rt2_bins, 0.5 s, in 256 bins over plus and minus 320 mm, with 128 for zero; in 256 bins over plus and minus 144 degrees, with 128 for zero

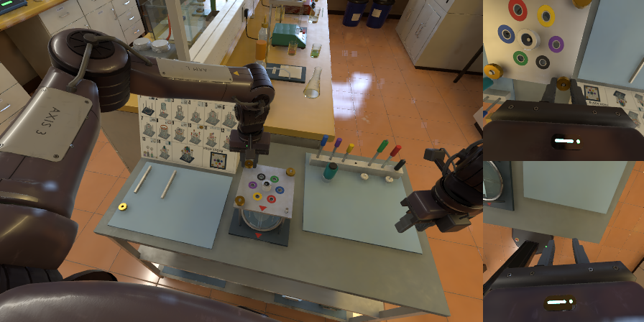R 430 -280 272, 0 0 -100, 36 -93 0, 34. L 554 128 198, 1 0 -100, -18 98 0, 26. Base. Camera 129 21 750, 60 19 -78, 29 -96 0

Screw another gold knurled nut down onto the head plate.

0 128 128 128 128 128 128 175 128 128 128 128 129 79 255 128 128 128
